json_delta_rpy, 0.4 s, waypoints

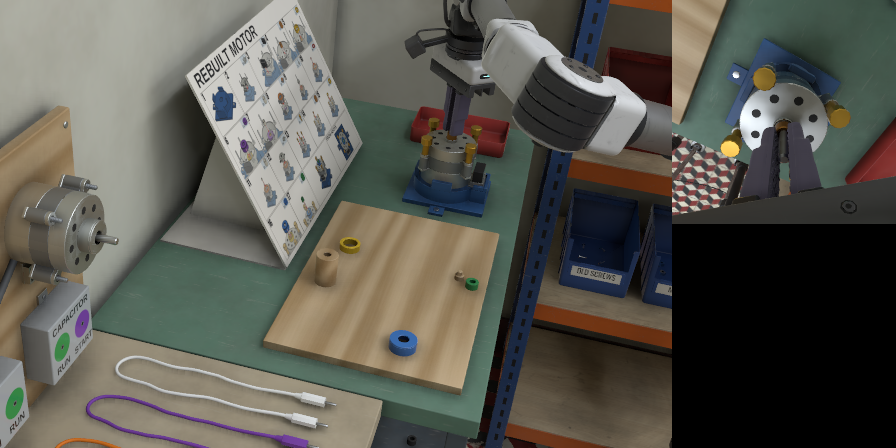R 639 -144 122, 1 0 -100, 60 -80 1, 9. Camera 635 1193 737, 11 -84 -53, -98 -18 8

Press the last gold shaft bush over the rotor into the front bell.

{"arm": {"position": {"x": 0.1, "y": 0.0, "z": -17.6}, "rotation": {"roll": 0.1, "pitch": 0.4, "yaw": 0.0}, "grip": 0.09}}
